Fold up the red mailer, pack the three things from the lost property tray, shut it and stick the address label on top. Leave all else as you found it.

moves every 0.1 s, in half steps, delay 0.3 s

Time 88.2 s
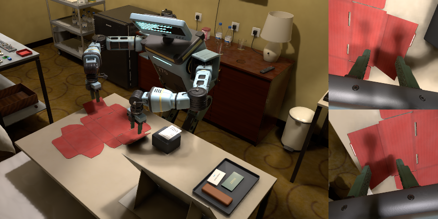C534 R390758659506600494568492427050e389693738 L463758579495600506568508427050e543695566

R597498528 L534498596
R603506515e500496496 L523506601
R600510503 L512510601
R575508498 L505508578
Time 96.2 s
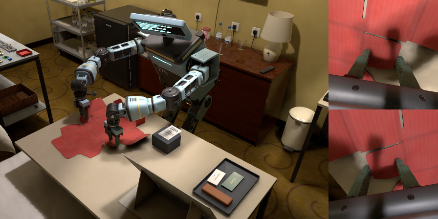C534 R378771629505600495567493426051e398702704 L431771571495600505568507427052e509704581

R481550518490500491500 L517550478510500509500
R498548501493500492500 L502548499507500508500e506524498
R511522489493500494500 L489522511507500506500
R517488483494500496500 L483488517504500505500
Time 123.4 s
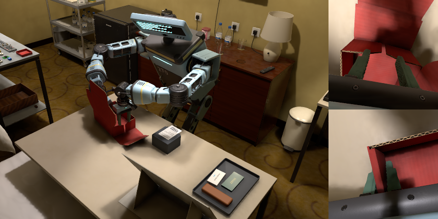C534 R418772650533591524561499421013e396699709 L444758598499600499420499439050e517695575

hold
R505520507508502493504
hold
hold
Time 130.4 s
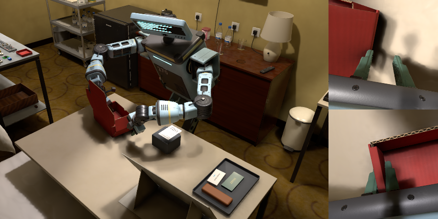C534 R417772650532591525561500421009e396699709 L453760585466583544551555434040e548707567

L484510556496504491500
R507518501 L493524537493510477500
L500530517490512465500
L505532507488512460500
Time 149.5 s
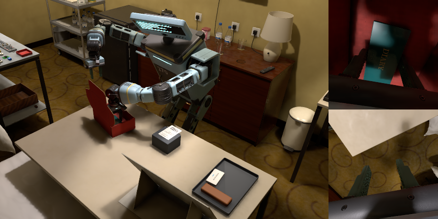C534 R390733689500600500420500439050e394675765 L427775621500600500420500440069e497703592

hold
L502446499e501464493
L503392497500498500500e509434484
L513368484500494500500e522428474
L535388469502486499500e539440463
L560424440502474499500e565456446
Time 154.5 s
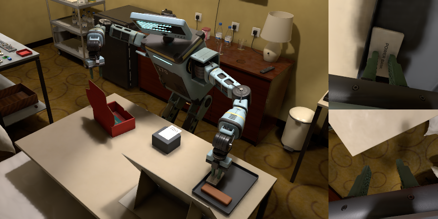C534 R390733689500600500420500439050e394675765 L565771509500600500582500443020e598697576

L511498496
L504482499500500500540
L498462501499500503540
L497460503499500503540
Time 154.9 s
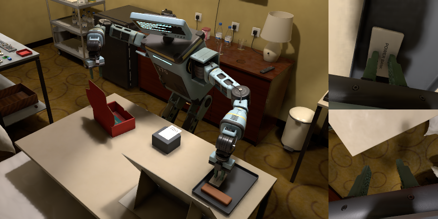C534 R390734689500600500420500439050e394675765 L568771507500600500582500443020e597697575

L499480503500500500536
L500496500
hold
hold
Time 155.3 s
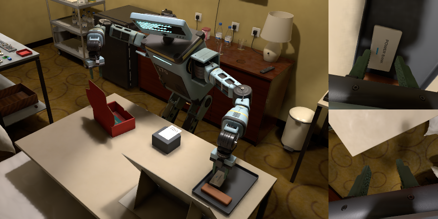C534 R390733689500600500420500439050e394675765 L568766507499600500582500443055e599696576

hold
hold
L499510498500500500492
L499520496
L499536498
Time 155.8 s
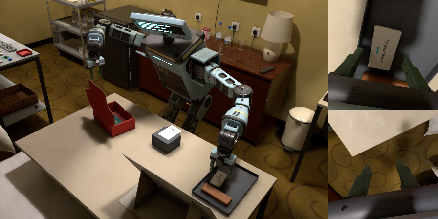C534 R390733689500600500420500439050e394675765 L568765507500600500582500443077e599696576

L500546500
L500540500
L500524500
L500510500
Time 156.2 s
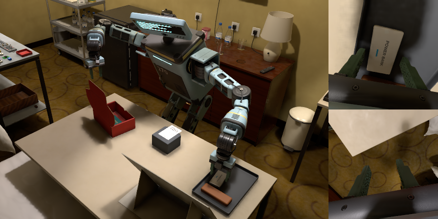C534 R390733689500600500420500439050e394675765 L568771507500600500582500443069e598697576

hold
hold
L500504500500500500460
L500504500500500500460
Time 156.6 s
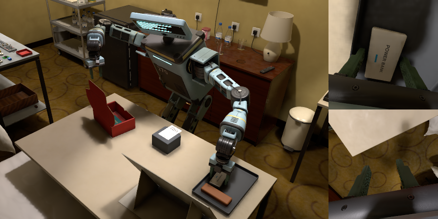C534 R390733689500600500420500439050e394675765 L568775507500600500582500443069e597698575

L500504500501500502460
L501504502501500502460
L501504502500500500490
L500504500502500499490
L500502500503500501490
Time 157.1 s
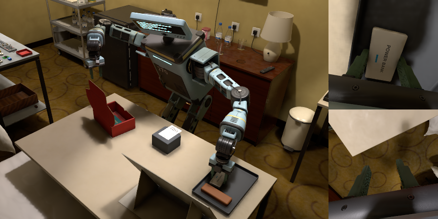C534 R390733689500600500420500439050e394675765 L568775507500600500582500443054e597698575

L500488500
L501468502
L500438500
L501424502
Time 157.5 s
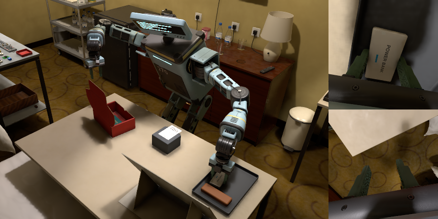C534 R390733689500600500420500439050e394675765 L568775507500600500582500443054e597698575

L501448502
L500482500
hold
hold
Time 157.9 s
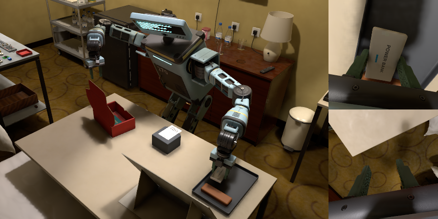C534 R390733689500600500420500439050e394675765 L568764507500600500582500443054e599696576

L456484530500516500500
L413472563500532500500
L395466576500540500500
L397466576500538500500e499490496
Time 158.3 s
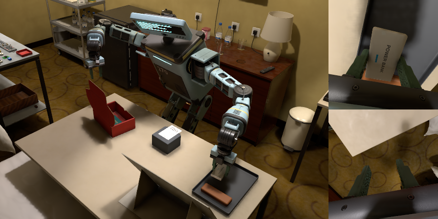C534 R390733688500600500420500439050e394675765 L568761507500600500582500443054e599695576

L394466575500540500500e486488491
L394468575500540500500
L393472577503540501500
L395476576503538501500
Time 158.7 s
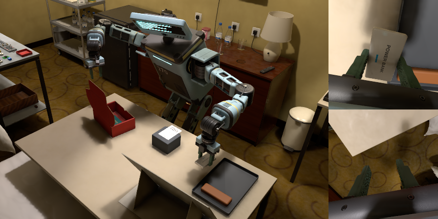C534 R390733689500600500420500439050e394674765 L548755521500600500565500424054e601694577

L395484576500538500500
L394494579500540500500e438494473
L394498579500540500500e427492473
L394498579501538502500e421496475
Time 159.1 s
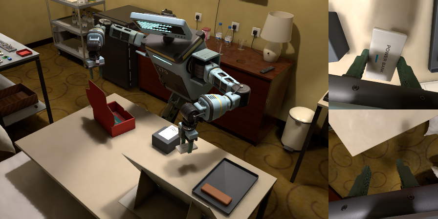C534 R390733689500600500420500439050e394674765 L526749537500600500540500408054e594693573

L396500578501538502500e414498478
L394500579500540500500e405498482
L394498579500538500500e396498488
L396500578500538500500e396500494
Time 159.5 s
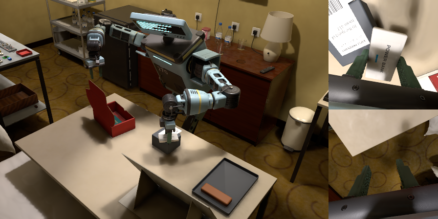C534 R390733689500600500420500439050e394674765 L503748554500600500512500401054e579692568

L399502581500538500500e395500501
L398500586500538500500e390500510
L402500589501538502500e391500518
L404502590501540502500e392502526
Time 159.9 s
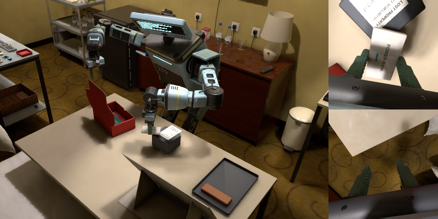C534 R390734689500600500420500439050e394674765 L480748571500600500483500401054e557692565

L407504591500540500500e393502534
L406504593500538500500e392502543
L408504593501538502500e396502552
L407504591501538502500e401504559
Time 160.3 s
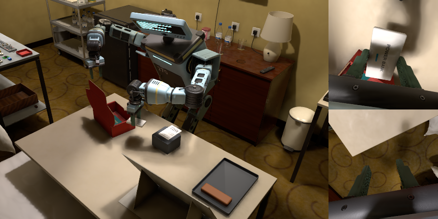C534 R390733689500600500420500439050e394674765 L459749590500600500455500411054e533692569

L410512588501538502500e401508570
L419532582500534500500e414520571
L446568549499520503500e448536549
L480608519e481556523
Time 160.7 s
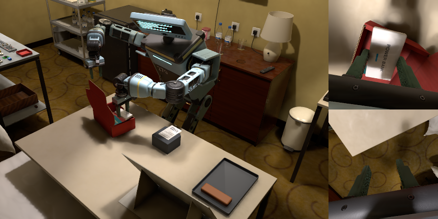C534 R390733688500600500421500439050e394674765 L439750610500600500431500427054e510692580

L497594499501502502500
L501558497
L501530497
L502518499498498501516
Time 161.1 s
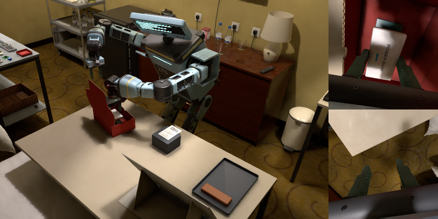C534 R390734689500600500420500439050e394675765 L427764622500600500420500440054e497700591

hold
hold
hold
hold
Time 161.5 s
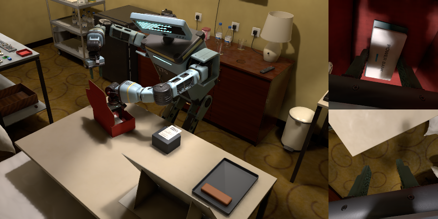C534 R390733689500600500420500439050e394675765 L427772621500600500420499440064e497704592

hold
L500444500
L505390496
L523374478e521430472
L547402455e545442456
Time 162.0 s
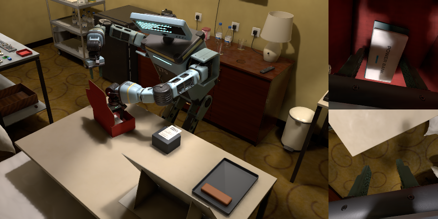C534 R390733689500600500420500439050e394675765 L427773621500600500420500440070e498705592

L571440429502496499500e572464439
L590482412e594490433
L597498403499494498500e605500434
L597502403499494498500e607502444
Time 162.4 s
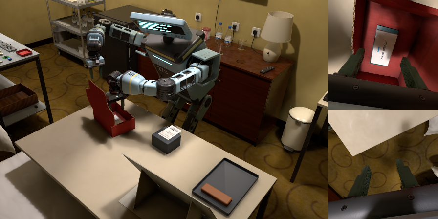C534 R390733689500600500420500439050e395674765 L432750617499600499420499439070e503692585

L598506405501494497500e609504454
L595500404500496500500e613500464
L597506403500496500500e610502473
L595506404500494500500e609502482
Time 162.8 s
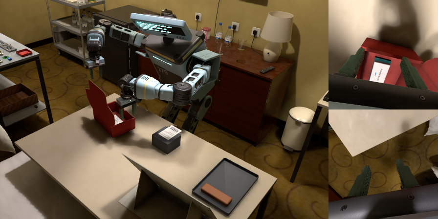C534 R390734689500600500420500439050e394675765 L452748597500600500423500436070e525692572

L597504403500494500500e604502491
L595504404499496498500e598502498
L593504403499496498500e590502503
L594504402500494500500e587502508
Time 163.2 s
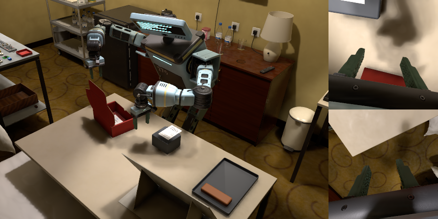C534 R390733688500600500420500439050e394675765 L472748576499600500425500433070e549692565

L593502405500494500500e578502512
L593504405500494500500e568502514
L592508401499494498500e555502513
L592512401e546504514
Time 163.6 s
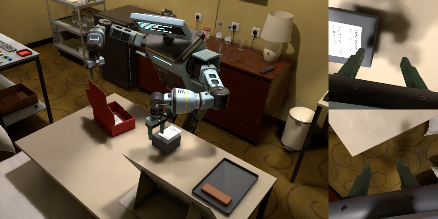C534 R390733689500600500420500439050e394675765 L493749555500600500428500431070e570692566

L589514400498496501500e532504509
L587518399498494501500e520502507
L589524400500494500500
L587520399498494501500
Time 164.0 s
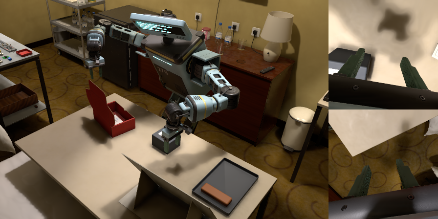C534 R390734689500600500420500439050e394675765 L513751535500600501430501428070e582693569

L584522404497494499500
L578518409
L552512441499498498500
L518506476
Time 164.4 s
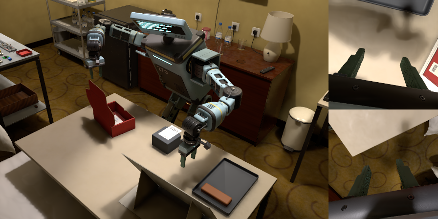C534 R390733689500600500420500439050e394674765 L532755513499600501433500425070e584694569

hold
hold
hold
hold
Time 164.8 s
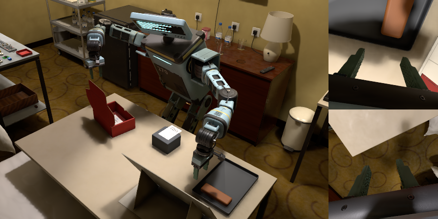C534 R390733688500600500420500439050e394674765 L543758500500600501435501424070e578696568

hold
L497500499
hold
hold
hold
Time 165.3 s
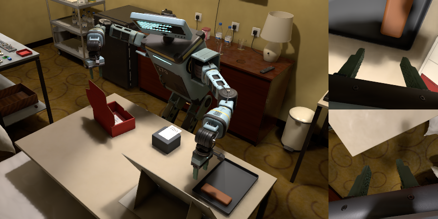C534 R390733689500600500420500439050e394674765 L543758500500600500435500424070e578696568

B500501500
B499505500
B499512500
B498520500
B497527500
B496530500
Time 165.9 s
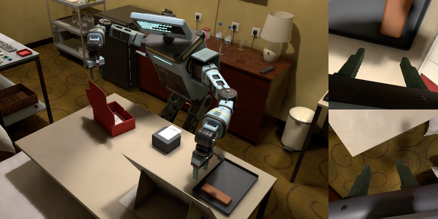C534 R390734688500600500420500439050e395674765 L543757499501600500435500424070e579696567

B496533500
B496533500
B497532500
B497529500
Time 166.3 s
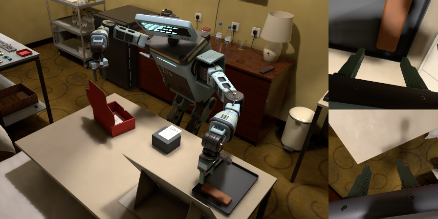C534 R398733681500600500420500439050e403674758 L551758492500600500435500424070e587696560

B497524500
B498518500
B499512500
hold
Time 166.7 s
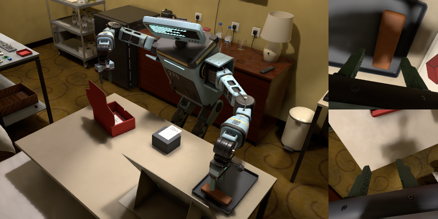C534 R409733672500600500420500439050e413674749 L562758483500600500435500424070e597696551

hold
hold
hold
hold
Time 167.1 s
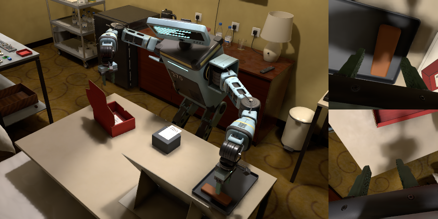C534 R413733668500600500420500439050e418674745 L566758479500600500435500424070e601696547

L500504500
L491518504
L482536509500500500496
L478546511
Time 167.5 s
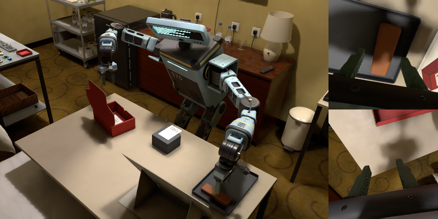C534 R413733668500600500420500439050e417674745 L566758480500600500435500424070e601696548

L480548510
L487548505
L494550502
L500538500
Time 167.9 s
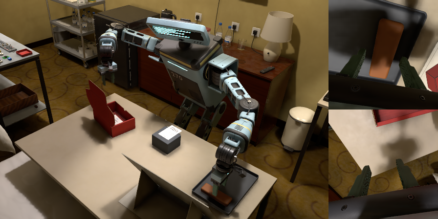C534 R413733668500600500420500439050e417674745 L563764481501600500435501424066e600698548

L500522500
L500508500
L500504500
hold
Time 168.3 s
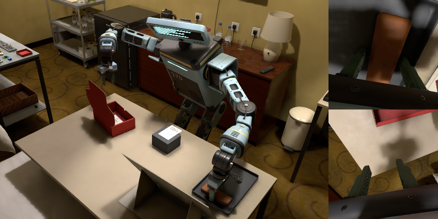C534 R413733668500600500420500439050e417674745 L561774482500600501435501424066e598702547

L500504500500500500460
L500504500498500501460
L500504500500500500460
L502504499501500502460
